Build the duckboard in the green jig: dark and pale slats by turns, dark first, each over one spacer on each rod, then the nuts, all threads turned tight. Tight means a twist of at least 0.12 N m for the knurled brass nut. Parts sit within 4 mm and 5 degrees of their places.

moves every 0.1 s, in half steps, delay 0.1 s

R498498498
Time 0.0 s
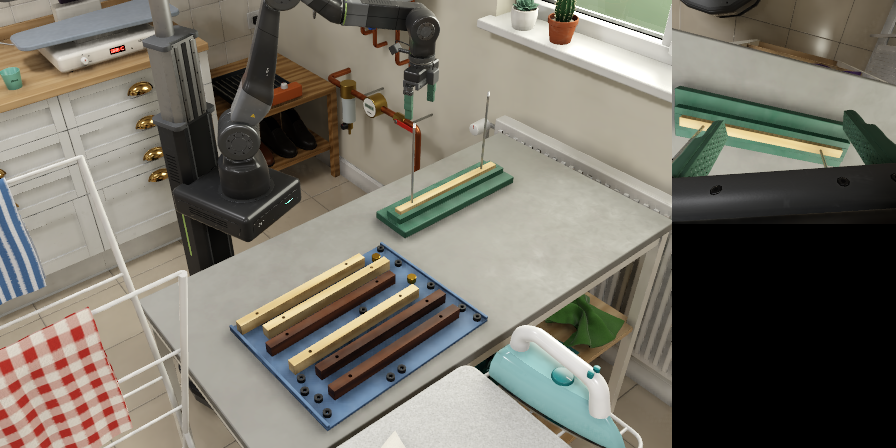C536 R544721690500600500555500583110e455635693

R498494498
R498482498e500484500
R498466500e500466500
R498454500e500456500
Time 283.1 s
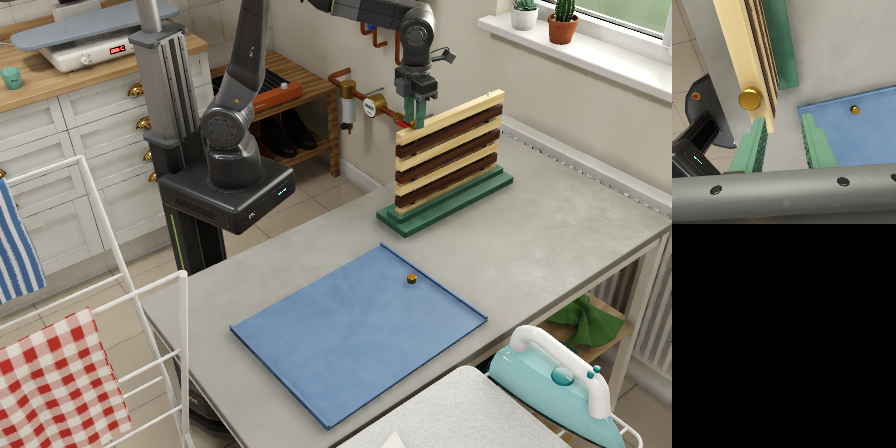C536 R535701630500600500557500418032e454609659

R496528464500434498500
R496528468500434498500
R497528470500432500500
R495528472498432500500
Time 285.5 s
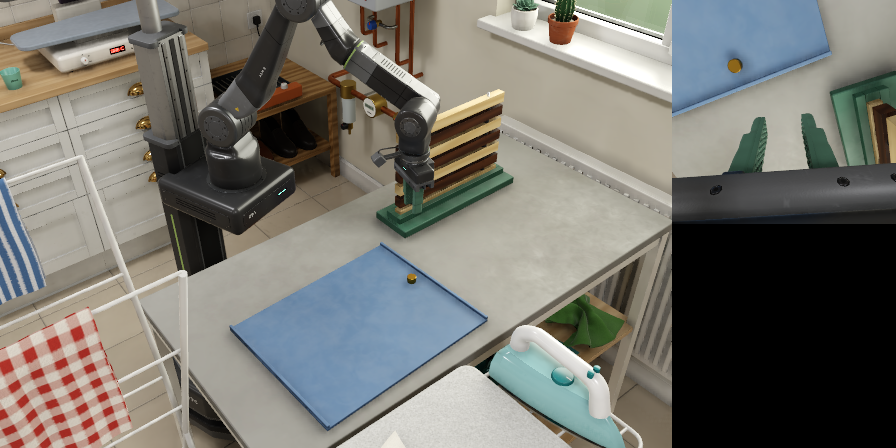C536 R533737596500600501454499589032e474622639

R496528478500434500500
R496528476500434498500
R496532476500434498500
R496532476500434500500
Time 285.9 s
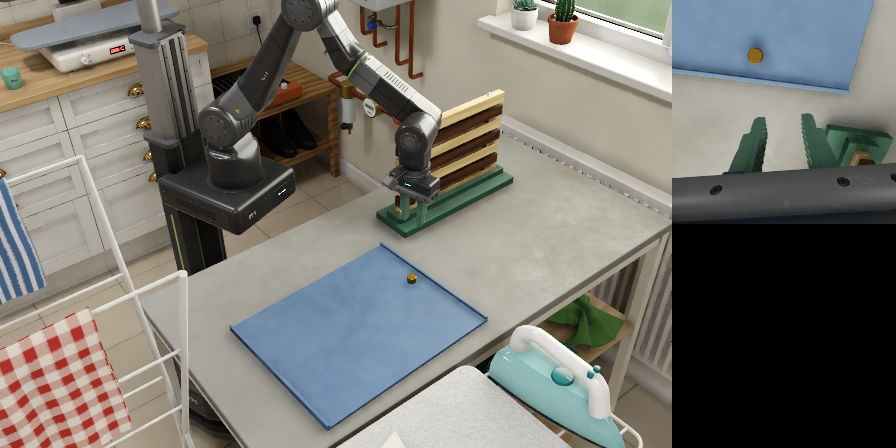C536 R533744591500600500417500556032e477626635

R497534474500434500500
R497534472500434500500
R497536472498434500500
R497538470498434498500
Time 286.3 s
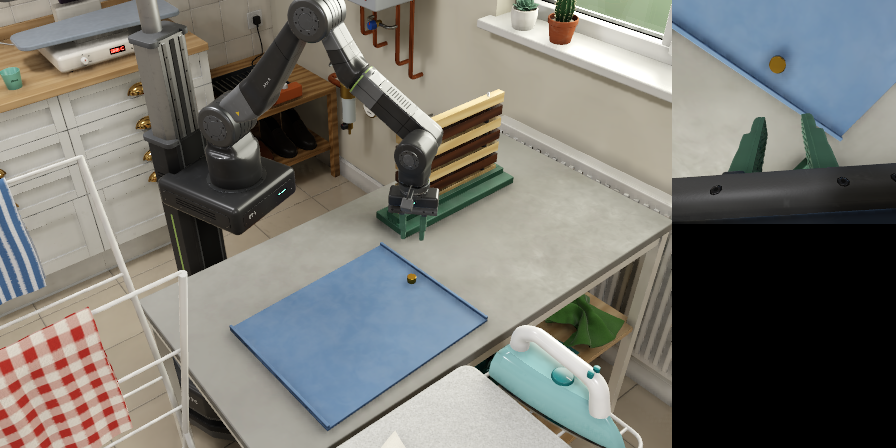C536 R532752585500600501400500510032e481631630

R496542468500434498500
R496546468500436500500
R496550468500442500500
R496542478500462500500
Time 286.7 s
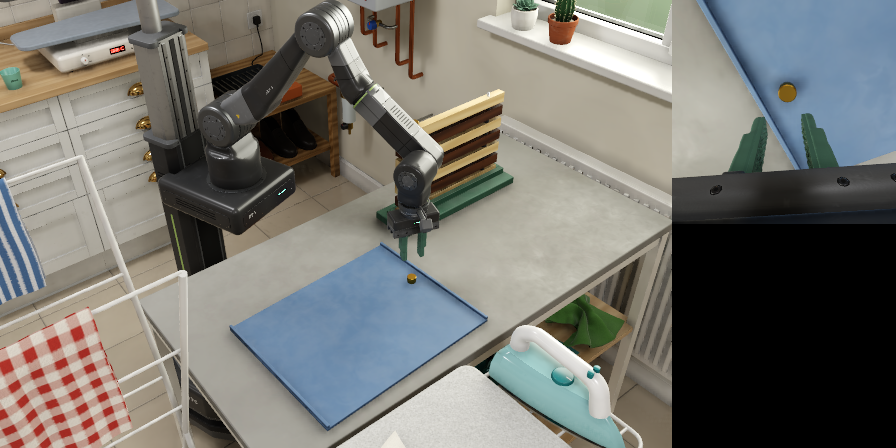C536 R532761578500600500408500462032e485637624

R498528490
R498514500
R498506502500500498500
hold
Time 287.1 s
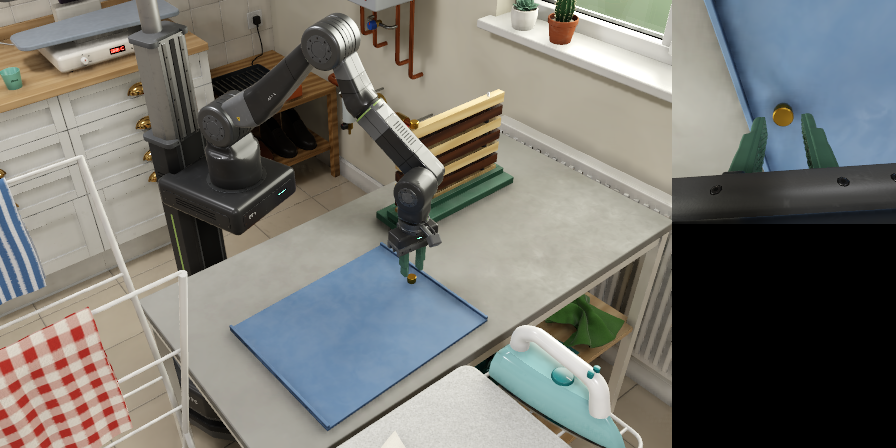C536 R532768575500600500415500447032e488642621

R498498500
hold
R498508500
R498520500
R500526500
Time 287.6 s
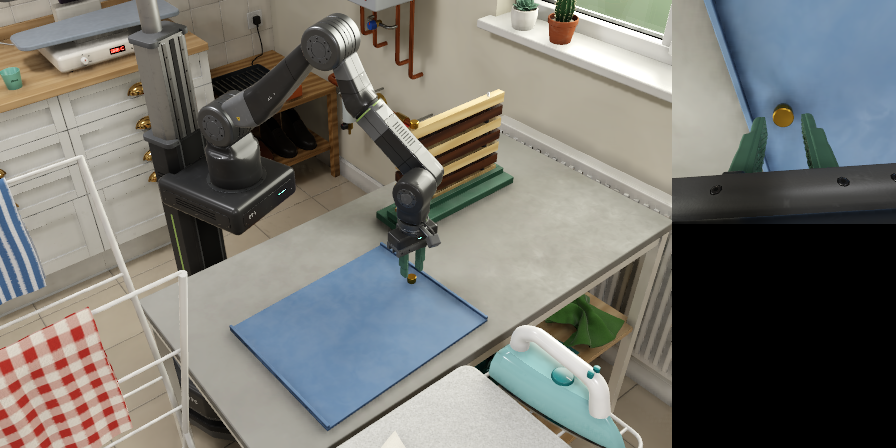C536 R532769575500600500416500446032e488642620

R500526502500500500468
R498520502
R498510500
R498502500
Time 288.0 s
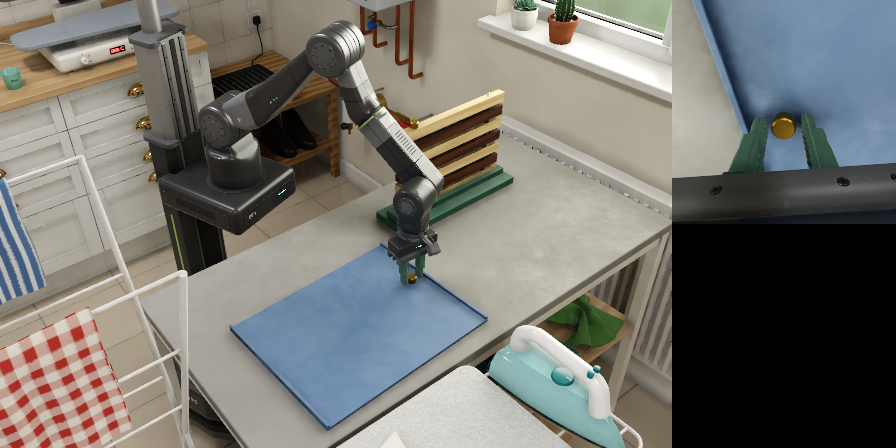C536 R532775575500600501416500446032e490646619

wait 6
R498500502
hold
hold
R498488502
R501472504
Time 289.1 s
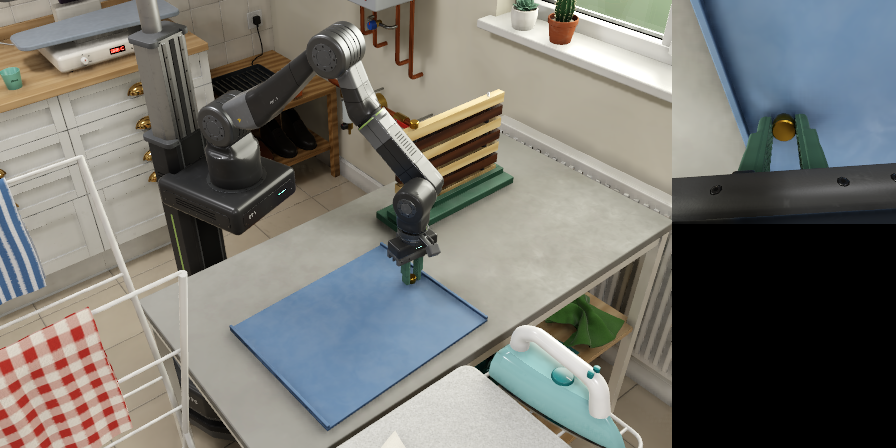C536 R532775575500600500416500446021e490646619

R504444509
R507422519500496500500
R520416541500492500500
R531422561500488500500
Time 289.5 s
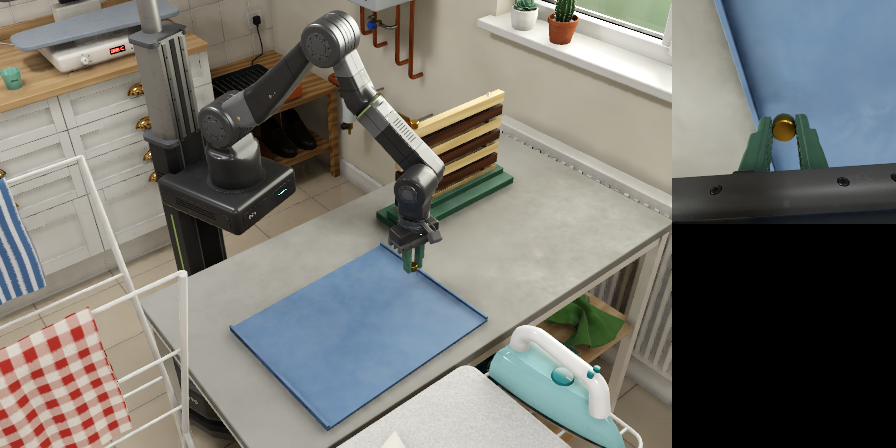C536 R533764577500600500416500446021e486639623

R537430573500484500500
R538432576500480500500
R538434576500478500500
R538434576500478500500
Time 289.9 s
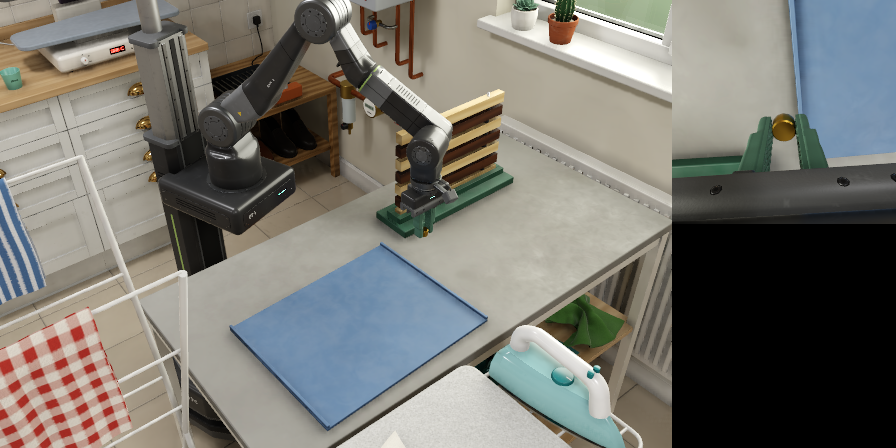C536 R541749592500600500423500436021e483631635

R538436576500476500500
R538436578500476500500
R538438578502474500500
R541438580502474500500
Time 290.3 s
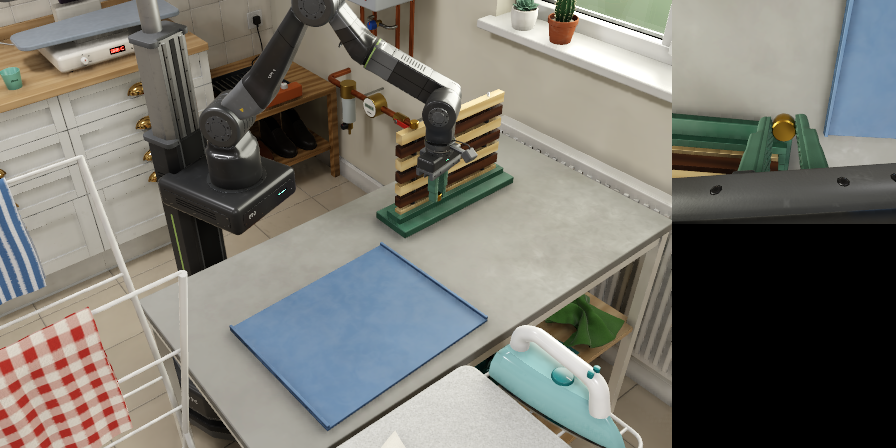C536 R551733611500600499437500422021e480625648

R541440580500474500500
R541444582500472500500
R541446582502472500500
R541446582502474500500
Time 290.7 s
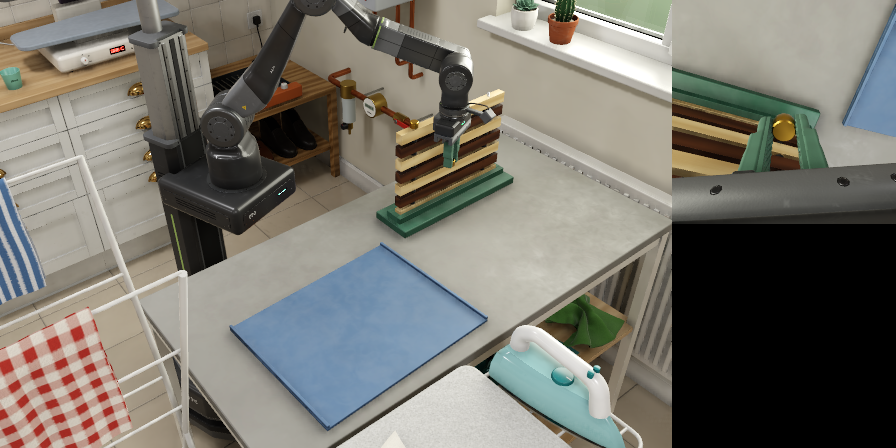C536 R559722626500600499452499412021e480624654

R540448584500474500500
R542452586500474500500
R542456588500476500500
R544460588502476500500
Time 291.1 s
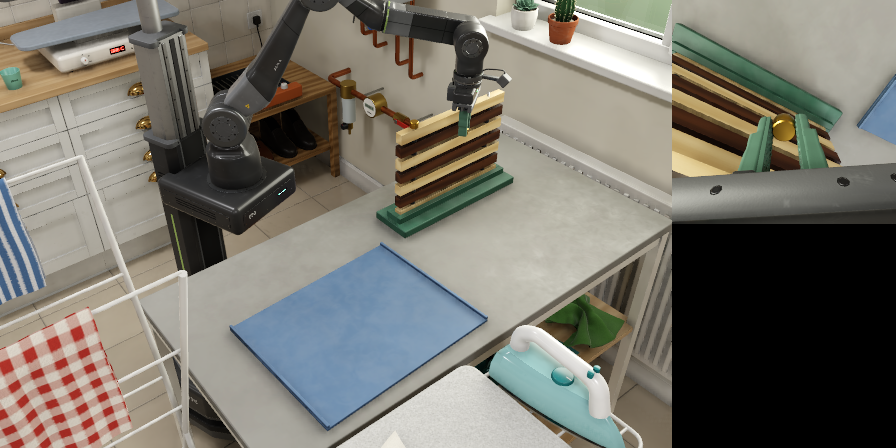C536 R568711644500600499471499404021e482624663

R545462590502478500500
R545466590502480500500
R542472588500482500500
R542478584500484498500
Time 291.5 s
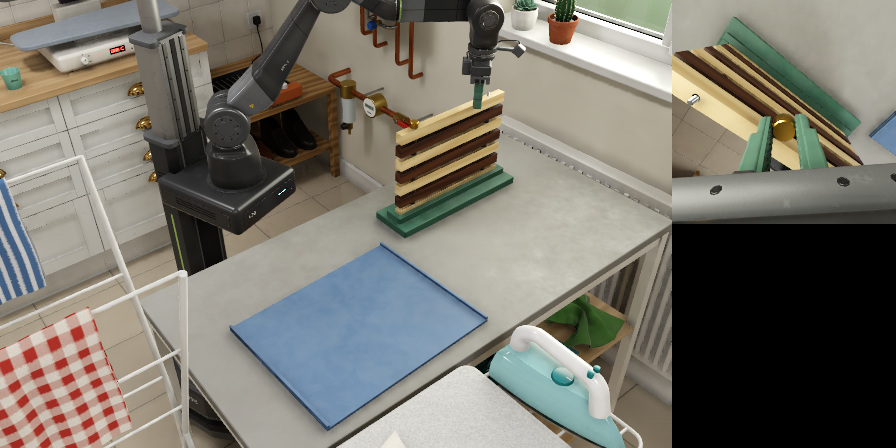C536 R579704664500600500487500401021e487629671

R535484571500488498500
R526492552502492500500
R514504530
R504514513
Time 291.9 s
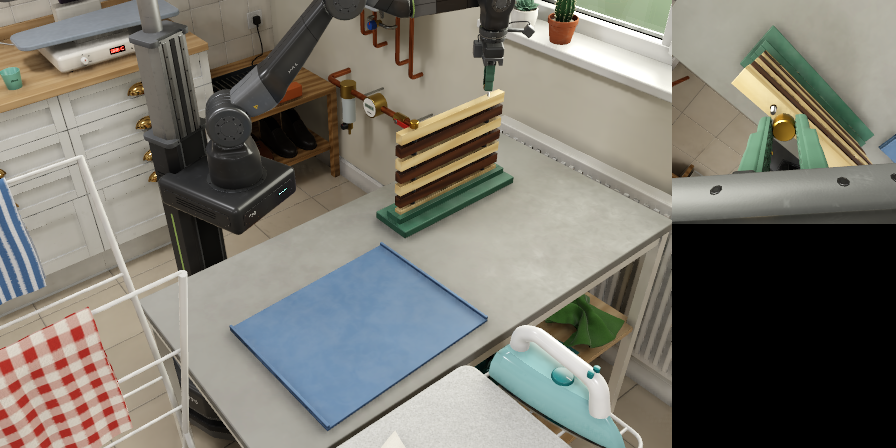C536 R587700679500600500496500400021e494637679

hold
R496502501
hold
hold
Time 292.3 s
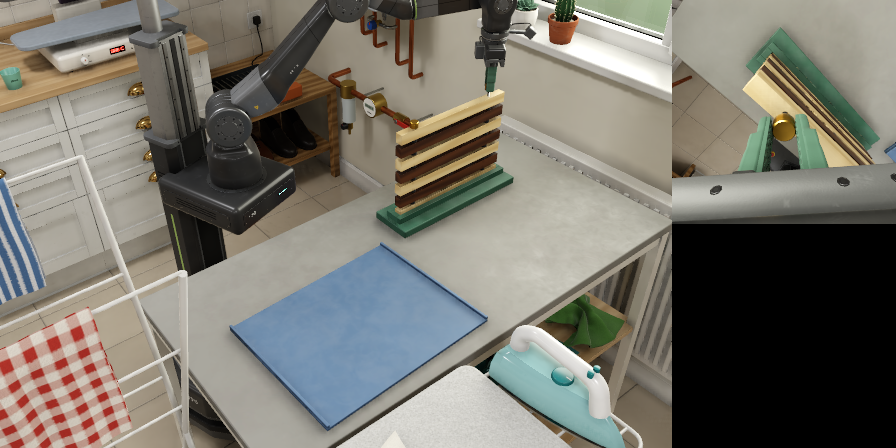C536 R588703681500600500496500400021e495638679

hold
hold
hold
R496496499
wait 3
R498500498
R498502498
R496506499
R496508499
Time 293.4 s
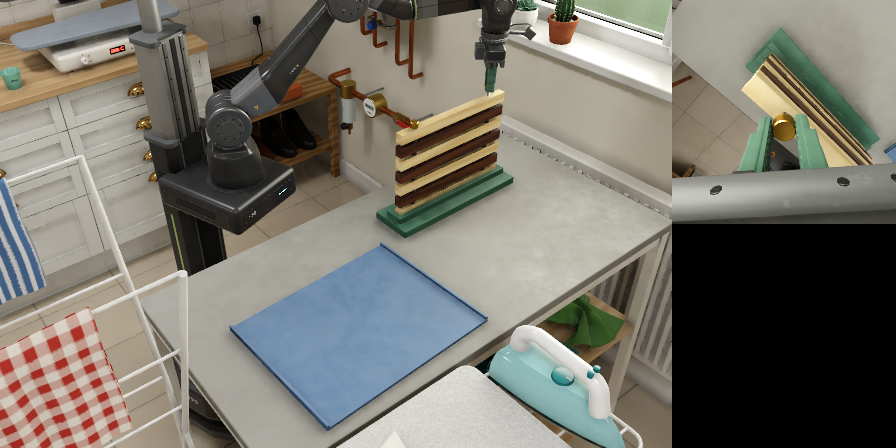C536 R588703681500600500496500400021e495638679

R498508498
R498508498
R496506501
R496502501
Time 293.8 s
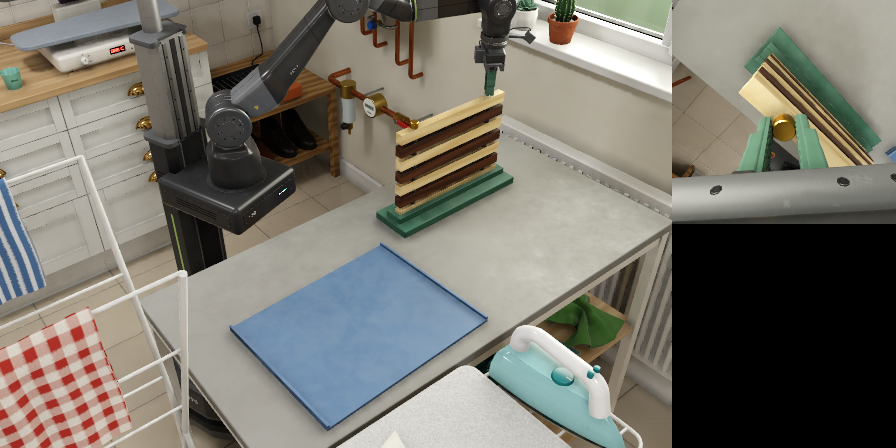C536 R588705681500600500496500400021e495638679

hold
hold
hold
R498500498500546500500
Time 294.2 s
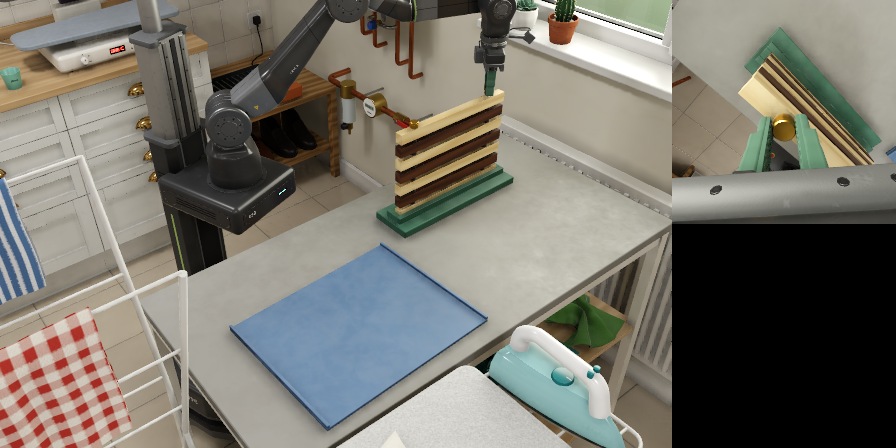C536 R588705681500600500496500400021e495638679

R498500498500592500500
R496500499500612500500
R496500501500612500500
R496500501500612500500
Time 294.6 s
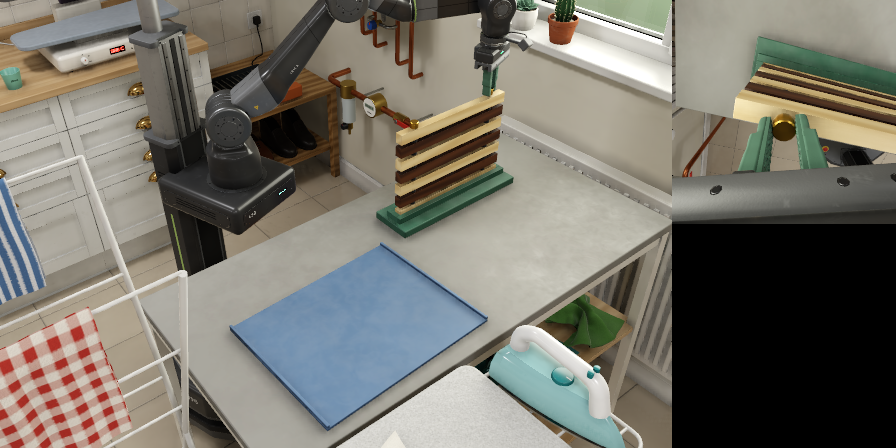C536 R588705681500600500437500423021e495638679

R498500500500612500500
R498500500500612500500
R498500500500612500500
R498500500500612500500
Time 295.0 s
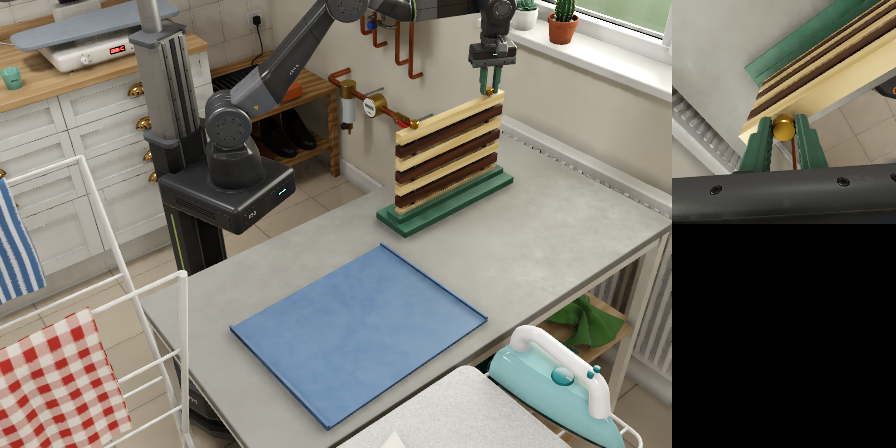C536 R588705681500600500400500506021e495638679

R498500500500612500500
R498500500500612500500
R498500500500612500500
R498500500500612500500
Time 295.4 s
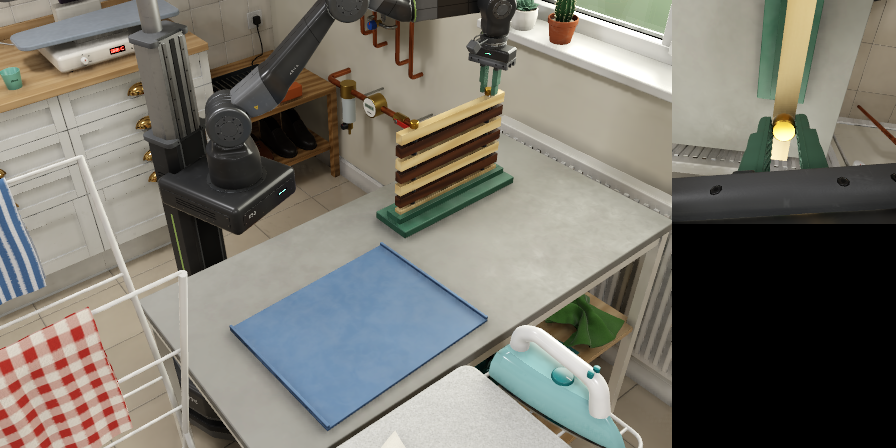C536 R587706681500600500437500578021e495638679

R498500500500612500500
R498500500500612500500
R498500500500612500500
R498500500500612500500
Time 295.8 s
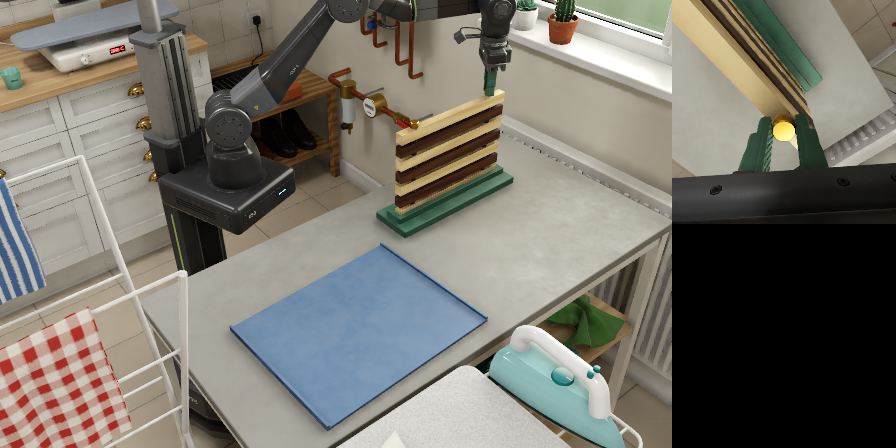C536 R587706681500600500506500600021e495638679

R498500500500612498500
R498500500500612498500
R498500500500612500500
R498500498502612500500
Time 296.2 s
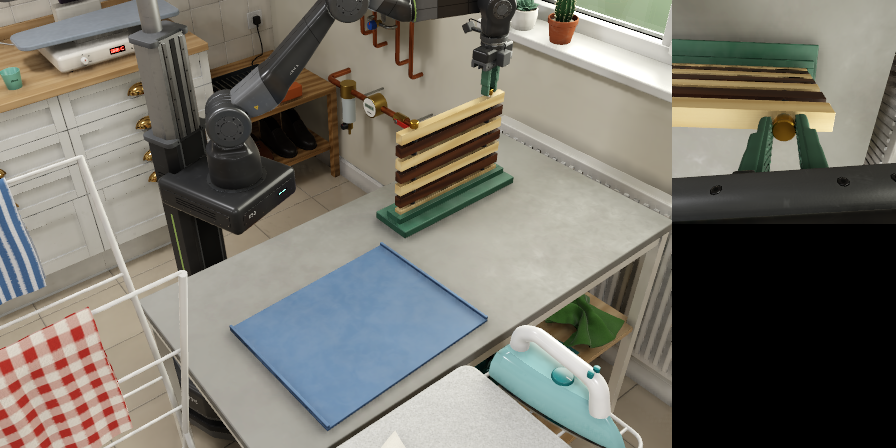C536 R588706681500600500584501554021e495638680

R498500498502612498500
R498500500500612498500
R496500501500612500500
R498500498500612500500
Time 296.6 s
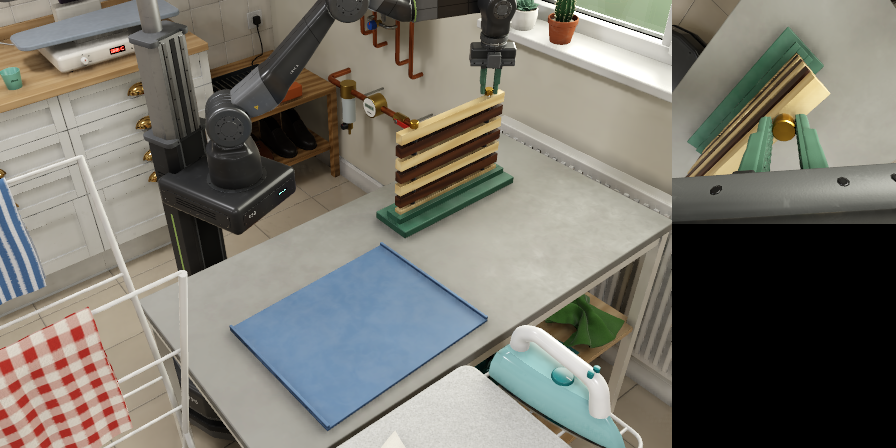C536 R588706681500600500599500484021e495638679

R498500498500610500500
R496500499500600500500
R496500501500586500510
R496500499500558500509
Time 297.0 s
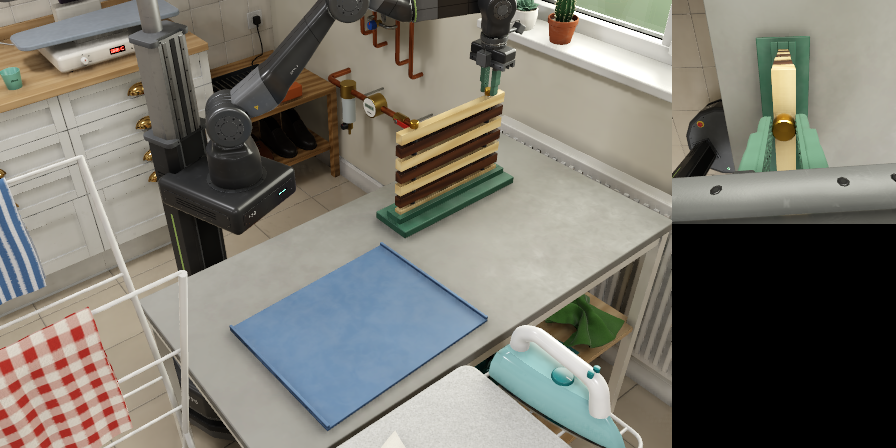C536 R588706681500600500559500420021e495638679

R498500498500532500500
hold
hold
hold
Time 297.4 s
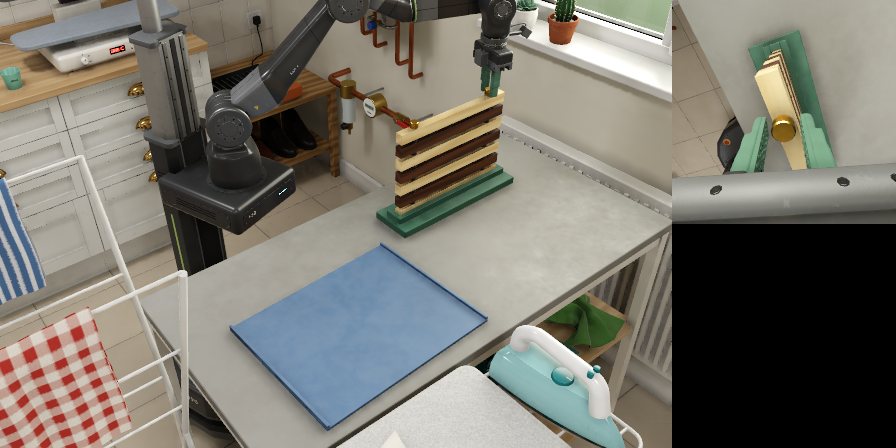C536 R588706681500600500541500409030e495638679

R496498501
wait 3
R496498499500454500500
R496498499500408500500
R498498498500390498500
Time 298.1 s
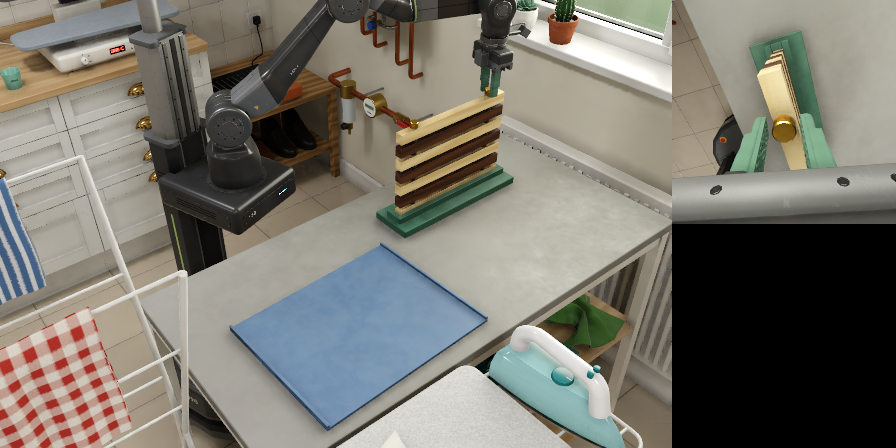C536 R588706681500600500553500415030e495638679

R498498500500388498500
R496496501500388500500
R496496499500388500500
R498498498500388500500
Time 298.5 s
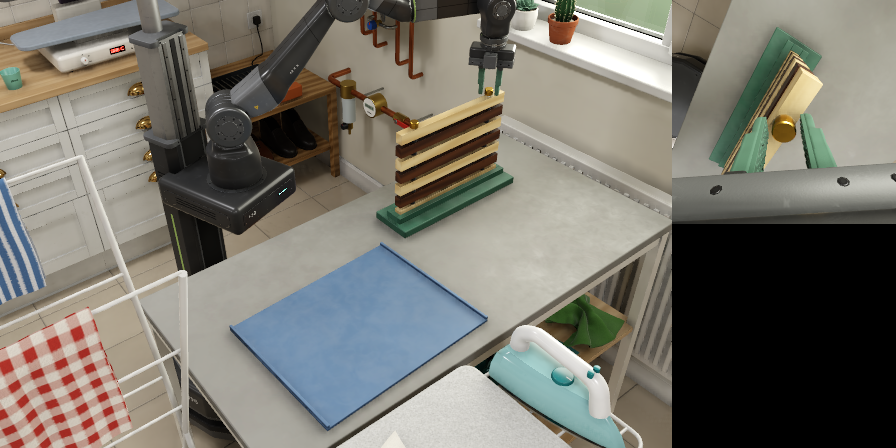C536 R588706681500600500598500481030e495638679

R498498498500388500500
R496498501500388500500
R496498499500388500500
R496498499500388500500
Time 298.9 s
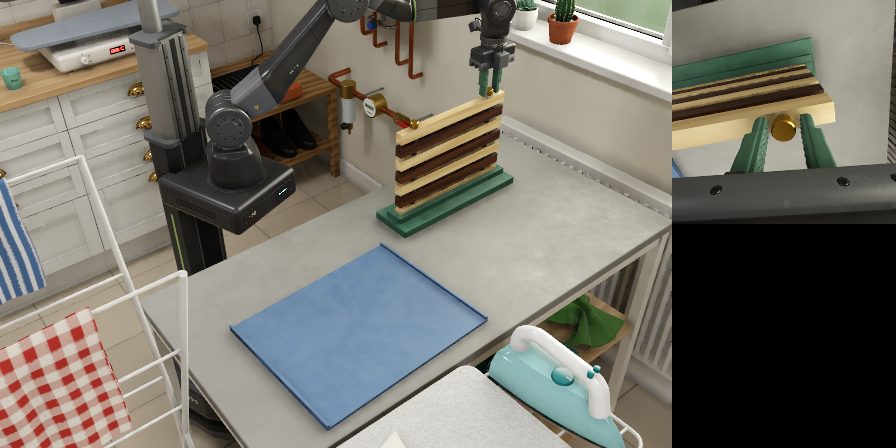C536 R588706681500600500580500561030e495638679

R498498498500388500500
R498498500500388500500
R498498500500388500500
R496498501500388500500
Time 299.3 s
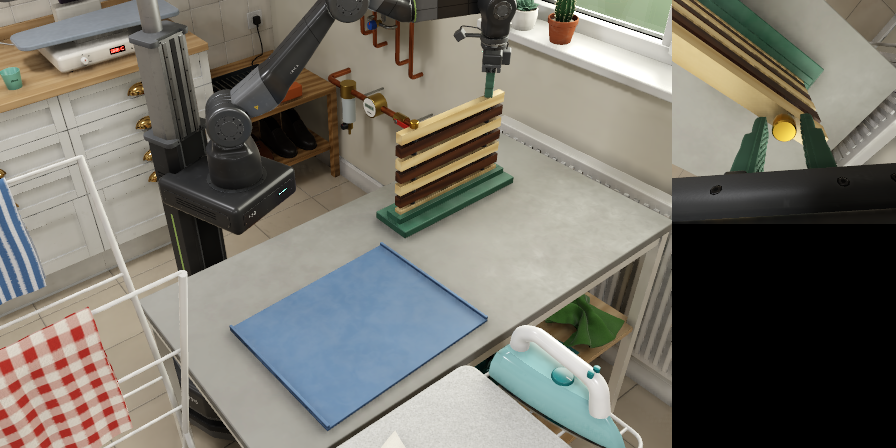C536 R588706681500600500508500600030e495638679

R496498499500388500500
R496498499500388498500
R498498498500388498500
R498496500500388500500
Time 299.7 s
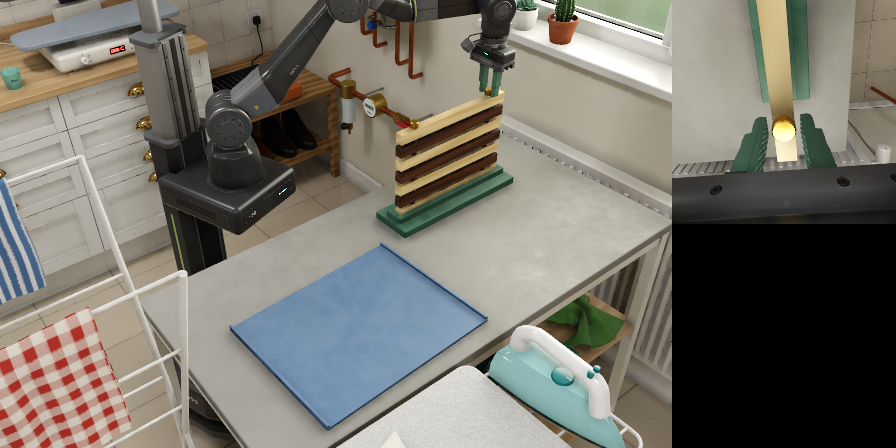C536 R588706681500600500431500573030e495638679

R498498500500388500500
R496500499500388498500
R496498499500388498500
R496496499500390500500
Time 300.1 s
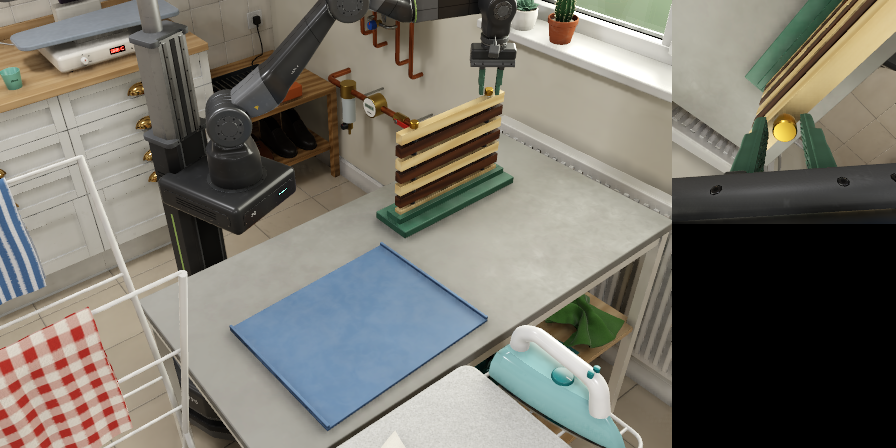C536 R588706681500600500401500487030e495638679

R498498500500390500500
R498498500500388498500
R496498499500390498500
R496498499500400500500
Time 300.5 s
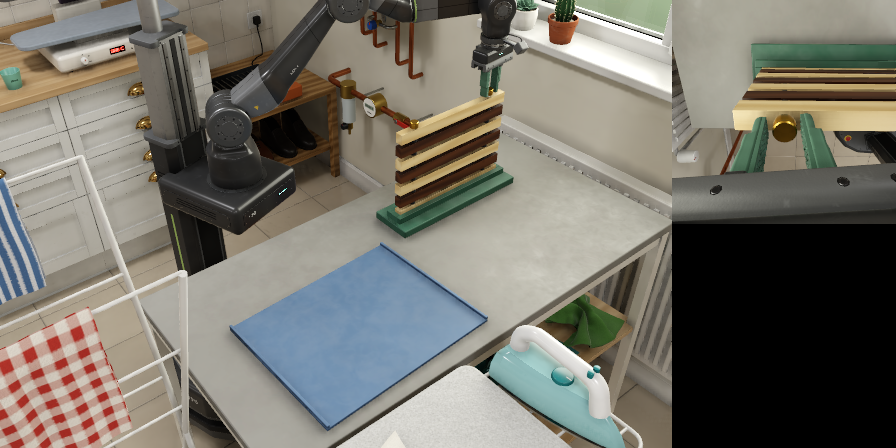C536 R588706681500600500435500424030e495638679

R498498498500414500486
R498498500500442500500
R496498501500468500500
hold
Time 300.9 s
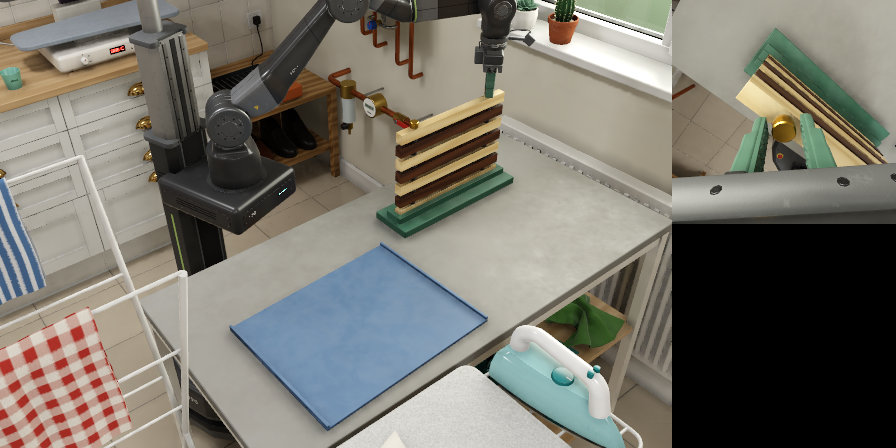C536 R588706681500600500491500400022e495638679

hold
R498498498500500500493
R498498498500500500504
hold
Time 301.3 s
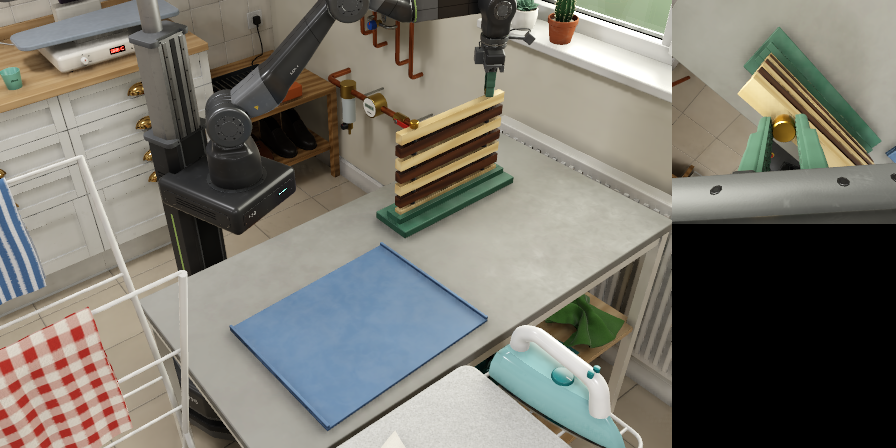C536 R588706681500600500497500400021e495638679

hold
hold
R496498501500546498500
R496498501500592498500
